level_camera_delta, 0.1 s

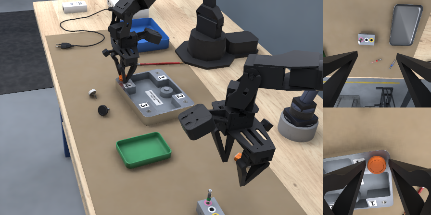R -79 655 1071, 2 100 0, -37 0 93, 39. L 157 523 549, -2 100 -5, 34 -4 -94, 66. Camera 1552, 3 58 81, 100 -5 0

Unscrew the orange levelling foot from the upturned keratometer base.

R500500500501548500500 L500500500
